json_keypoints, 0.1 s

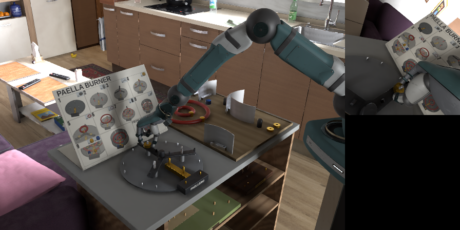R 610 -338 63, 0 0 -100, 84 -54 0, 15, tips 15 27 124, 15 69 125, 7 44 70. Base. Camera 778 742 751, -21 -86 -46, -97 23 1
{"arm": {"points": [610.3, -337.9, 182.8, 595.6, -328.3, 62.9, 624.7, -347.1, 62.8], "thumb": [15.3, 26.7, 124.3], "index": [14.6, 68.7, 125.3], "middle": [6.8, 44.0, 70.1]}, "base": [0.0, 0.0, 0.000]}

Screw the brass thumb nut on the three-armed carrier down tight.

{"arm": {"points": [610.3, -337.9, 182.9, 593.4, -326.8, 63.0, 626.8, -348.4, 62.9], "thumb": [10.4, 23.2, 124.3], "index": [19.1, 71.3, 125.2], "middle": [6.8, 44.0, 69.3]}}
